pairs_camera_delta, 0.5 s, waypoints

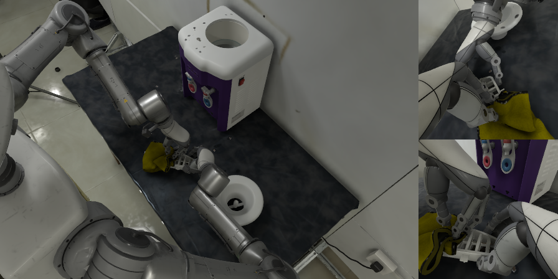R -75 85 1188, -55 27 79, 31 -81 50, 40, tips 14 21 134, 25 79 135, 7 76 135, -11 72 131. L -130 54 1170, -27 60 75, -95 -28 -11, 5, tips 15 -32 136, 26 -52 135, 6 -54 137, -11 -51 131. Base. Camera 1088, 1 -52 -85

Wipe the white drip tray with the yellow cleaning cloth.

R: position x=+0 y=+0 z=+0 rotation rx=+0.0 ry=+0.3 rz=+0.5 grip=-15 thumb thumb_x=-4 thumb_y=+19 thumb_z=-4 index index_x=-1 index_y=-11 index_z=-2 middle middle_x=+0 middle_y=-5 middle_z=-2 ring ring_x=+0 ring_y=-2 ring_z=-1 | L: position x=-2 y=+8 z=-1 rotation rx=-0.3 ry=-0.3 rz=+0.0 grip=-5 thumb thumb_x=+6 thumb_y=-44 thumb_z=-20 index index_x=-7 index_y=+20 index_z=-9 middle middle_x=-1 middle_y=+14 middle_z=-8 ring ring_x=+0 ring_y=+0 ring_z=+0 | base forward=+0 left=+0 turn_left=+0.0
